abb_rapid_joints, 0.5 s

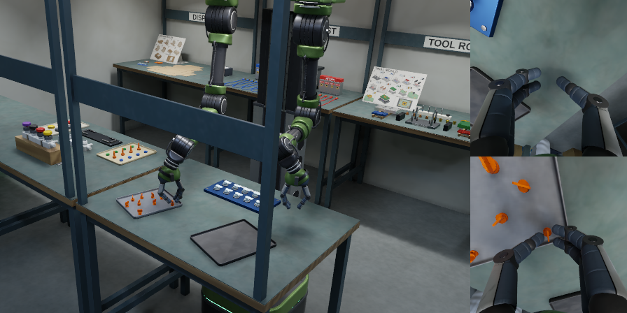R joints -18 4 78 -27 -60 -125, 498 -119 855, -10 5 -99, -88 46 11, 12, tips 0 -15 145, 12 14 147, -12 14 147. L joints 13 -19 109 -39 -99 -78, 299 339 911, 0 0 -100, -46 89 0, 24, tips 0 21 145, 12 -20 147, -12 -20 146. Torso joints 800. Base. Camera 1707 1076 1727, -75 -55 -37, -60 80 4
T_ROB_R: MoveAbsJ [-18.0,3.7,78.3,-27.1,-59.8,-125.4], vmax, fine, tool0;
T_ROB_R: g_MoveTo 12.1;
T_ROB_R: Set_thumb [0.0,-15.4,145.5];
T_ROB_R: Set_index [11.5,13.9,146.6];
T_ROB_R: Set_middle [-11.5,13.9,146.6];
T_ROB_L: MoveAbsJ [12.6,-18.9,108.5,-38.9,-99.0,-78.4], vmax, fine, tool0;
T_ROB_L: g_MoveTo 24.0;
T_ROB_L: Set_thumb [0.0,21.2,145.3];
T_ROB_L: Set_index [11.5,-20.1,146.9];
T_ROB_L: Set_middle [-11.5,-19.7,146.3];
Set_torso [799.7];
Set_base [0.0,0.0,0.0];

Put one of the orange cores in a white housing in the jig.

T_ROB_R: MoveAbsJ [-18.0,3.8,78.1,-27.2,-59.7,-125.3], vmax, fine, tool0;
T_ROB_R: g_MoveTo 1.6;
T_ROB_R: Set_thumb [0.0,-10.4,145.5];
T_ROB_R: Set_index [11.5,8.9,146.6];
T_ROB_R: Set_middle [-11.5,8.9,146.6];
T_ROB_L: g_MoveTo 23.9;
T_ROB_L: Set_thumb [0.0,20.5,145.2];
T_ROB_L: Set_index [11.5,-20.7,146.9];
T_ROB_L: Set_middle [-11.5,-19.4,146.4];
Set_base [0.1,0.0,0.0];
